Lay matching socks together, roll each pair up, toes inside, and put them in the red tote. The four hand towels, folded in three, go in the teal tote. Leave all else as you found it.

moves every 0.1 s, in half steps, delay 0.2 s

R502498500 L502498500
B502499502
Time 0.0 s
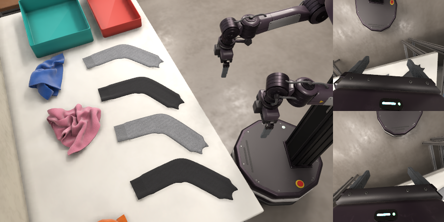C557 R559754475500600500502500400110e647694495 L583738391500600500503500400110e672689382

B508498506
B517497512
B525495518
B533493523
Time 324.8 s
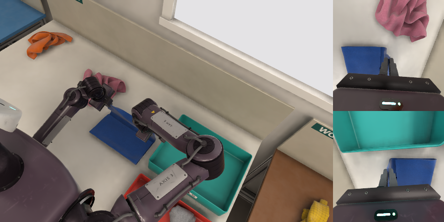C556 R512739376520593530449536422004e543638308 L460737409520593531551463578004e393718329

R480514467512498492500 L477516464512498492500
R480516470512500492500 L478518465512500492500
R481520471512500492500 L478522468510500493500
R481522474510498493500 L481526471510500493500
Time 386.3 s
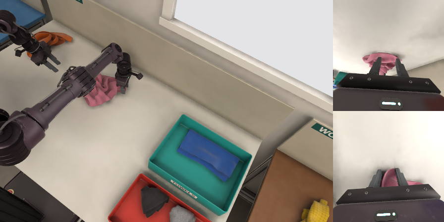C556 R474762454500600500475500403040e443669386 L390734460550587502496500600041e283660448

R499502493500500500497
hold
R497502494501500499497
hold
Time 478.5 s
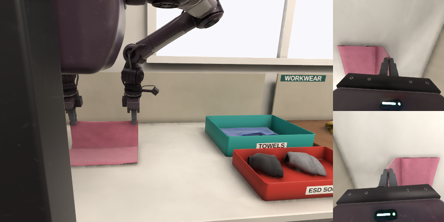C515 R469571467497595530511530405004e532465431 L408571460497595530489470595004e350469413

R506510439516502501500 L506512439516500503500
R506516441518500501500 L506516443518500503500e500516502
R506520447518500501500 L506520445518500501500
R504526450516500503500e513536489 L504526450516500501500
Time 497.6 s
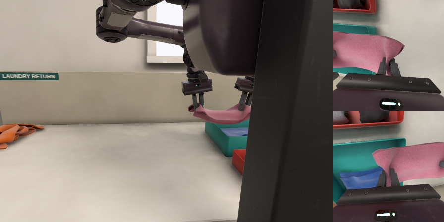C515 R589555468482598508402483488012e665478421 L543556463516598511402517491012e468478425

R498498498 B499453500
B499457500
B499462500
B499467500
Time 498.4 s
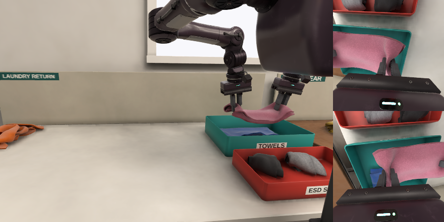C515 R624555471482598508402483488012e696478424 L578556466516598511402517491012e499478428

B500494500
hold
hold
hold
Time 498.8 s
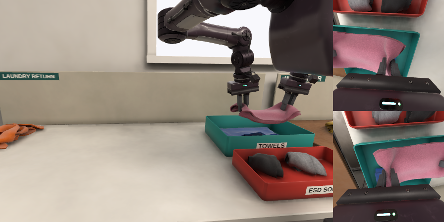C515 R630555471482598508402483488012e702478424 L584556466516598511402517491012e505478428

hold
hold
hold
hold
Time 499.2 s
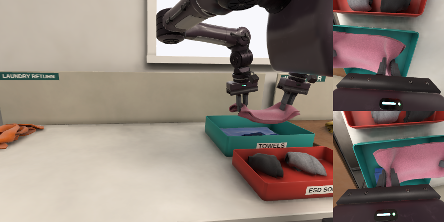C515 R629555471482598508402483488012e702478424 L583556466517598511402518491012e505478428

hold
hold
R500510502 L498510502
R502524506 L500524506
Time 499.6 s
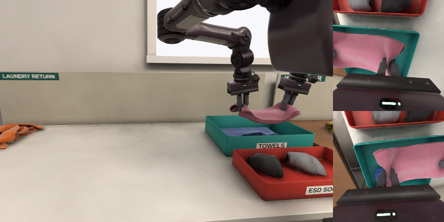C515 R629555471482598508402483488012e702478424 L583556466516598511402517491012e505478428

R503542510 L503540508
R503554512 L501550510502500502500
R503556510500498496500 L501556508502500504500
R502556506 L500558504
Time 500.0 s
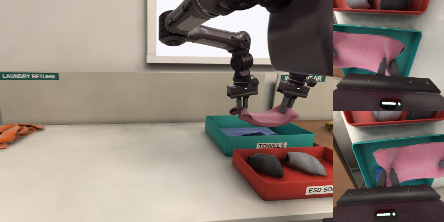C515 R630560473482598508402483488012e701480425 L584561468516598511402517491012e507480429

R502558502500500496500 L498558500500500502500
R502558498 L498558498498500502500
R502554498500500496500 L498554498498500504500e524518502
R500550498 L498550498e522514502
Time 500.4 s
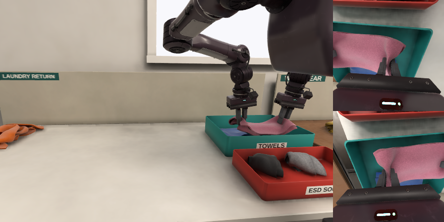C515 R630573475483598507402484488012e698485426 L585573470515598511402516491012e511486428

R502544494500500496500 L496544494498500502500
R501536490500500496500 L493538490498500502500
R503532490498500496500 L493534488498500502500
R505530490498502496500e485508509 L493530486498500504500
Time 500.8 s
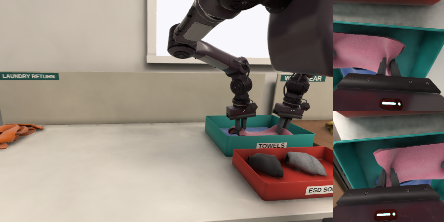C515 R631584475485599506402486488012e695489426 L585584470513599510401514490012e515490428

R505526492498502496500 L491526491496500504500
R506522494 L489524493
R506518496 L490520495498500500500
R506512498500500496500 L490512495
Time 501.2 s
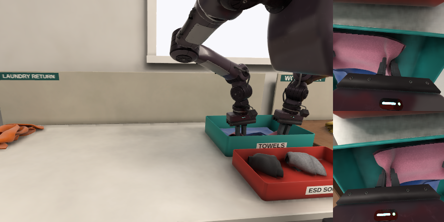C515 R631590473486599505402487489012e694491427 L585590468512599508401513490012e517493428

L488506495
hold
hold
hold
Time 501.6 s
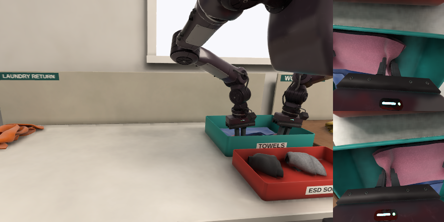C515 R631593473486599504402487489012e693492427 L585593468513599507401514490012e517494427

R510502497500500496540 L488502497498500504540
R512500497500500496540 L484502497498500506540
R514500497500500496540 L482502497500500506540
R518500499500502494540 L478502496500500506540
R520502499499502492540 L476502496498500506540
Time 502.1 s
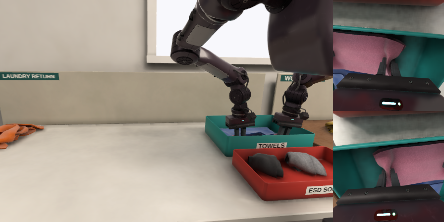C515 R632593473486599504402487488012e693492427 L584593468513599507401513490012e517494427

R510498499502500496539 L486498497498500504527
R508498497502500496500 L488498497500500504500
R508498497500500496500 L488498495500500504500
R506496498500500496500 L488498495498500504500
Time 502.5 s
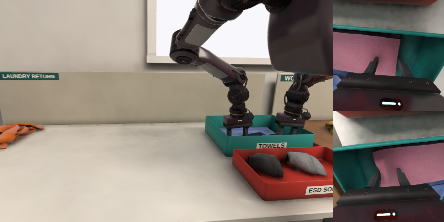C515 R635593473489599504401490489052e694491427 L581593468509599506401510490064e517494427

R508496499500500496500 L488496497500500504500
R508494499502500494500 L490494497500500506500
R508494499 L490494497
R506494498500500496500 L492496497500500504500
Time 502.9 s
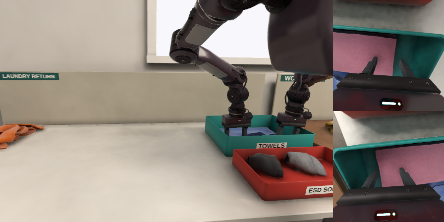C515 R637593473492600504401493489064e694491427 L579593467506600506401507490064e516493428

R504494498 L492496497
hold
hold
hold
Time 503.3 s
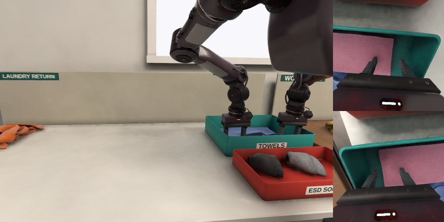C515 R639592473495600504401496489064e694490427 L577592467503600506401504490064e516493428

hold
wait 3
R498492496 L500492498
R498486496 L500486498
R498476498502500500500 L500476498500500498500
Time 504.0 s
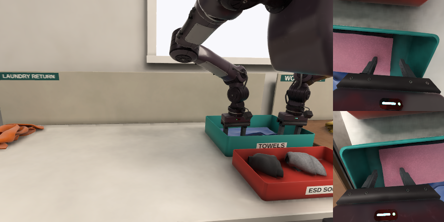C515 R639592473495600504401496489064e694490427 L577592467503600506401504490064e516493428

R496466498 L500466498
R496458498502500500500 L500458498e494478506
R496454498 L500454498502500498500e492476507
R496446500502500502500 L498446502e486474505
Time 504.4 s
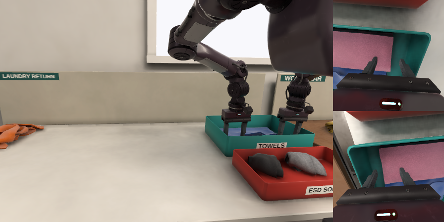C515 R638586473495600505401495489064e695489427 L577586467504600506401504490064e515491428

R496438502504500502500 L494440502504500500500
R496430504506500500500 L494430504504500502500
R494426502e506468506 L492426505504500502500
R494434502504500500500e503464510 L492436503504500500500e490458507
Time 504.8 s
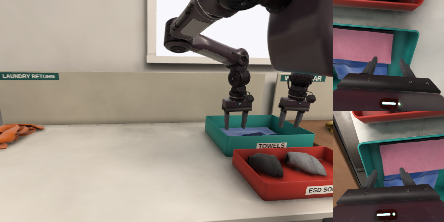C515 R638574474494600508401495489064e698484426 L577574468504600508401505490064e511485429

R494452502e501468510 L494452500e497454508
R496474500e497482508 L494474500
hold
hold
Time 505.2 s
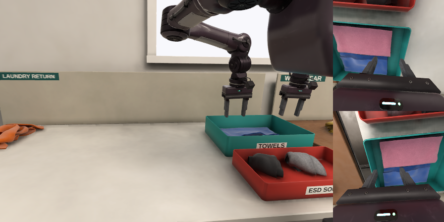C515 R637561475494599510401495489064e700477427 L576561469504599510401505490064e509476430

hold
L500498496
B501503501
B502508502
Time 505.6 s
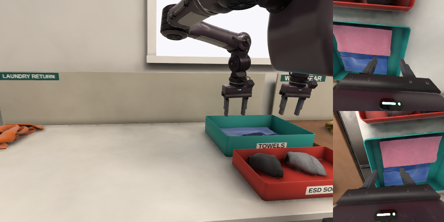C515 R637561475494599510401495489064e700476427 L576561469504599510401505490064e509475430

B503513503
B505518504
B507524505
B508530506
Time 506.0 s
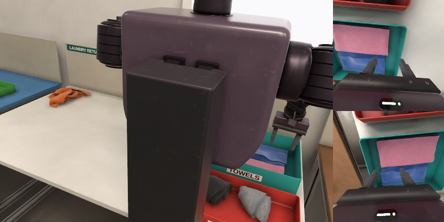C526 R613632454500599512409495541064e643548381 L557632480509599507409505542064e480546481

R497498500 B509534508
B510538509
B511543510
B512547510
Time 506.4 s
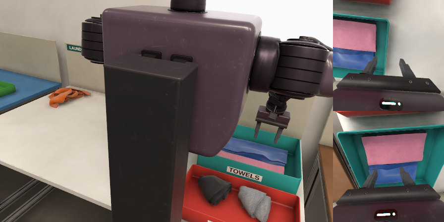C526 R600632466500599512408495539064e633548391 L544632490509599507408505540064e468546488

B513551511
B514555512
B514558513
B515561514
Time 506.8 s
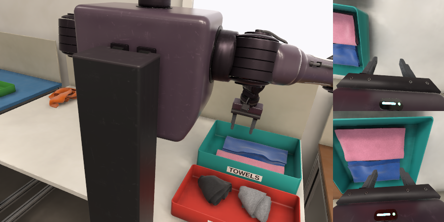C526 R580632482499599512407495536064e616548408 L522632505508599507407505537064e448546500

B516564515
B517566515
B517568515
B518569515
